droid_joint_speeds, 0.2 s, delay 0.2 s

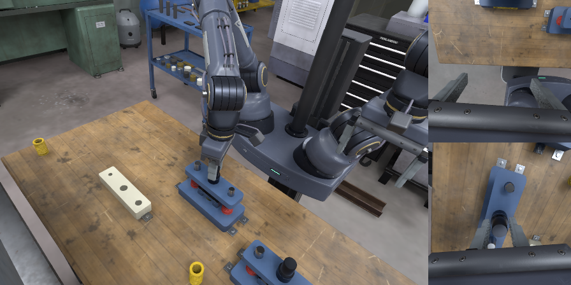R joints -20 39 21 91 -31 68 -61, 436 11 139, 1 1 -100, 91 41 1, 33. L joints -22 -14 -12 105 -23 92 10, 293 289 290, 0 0 -100, 0 -100 0, 110. Torso joints 535. Base. Camera 806 317 636, -58 -50 -64, -71 70 9

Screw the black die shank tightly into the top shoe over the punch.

[0.10, 0.04, 0.17, 0.00, -0.10, 0.06, -0.82, 0.70, 0.00, 0.00, 0.00, 0.00, 0.00, 0.00, 0.00, 0.00, 0.000, 0.000, 0.000, 0.00]
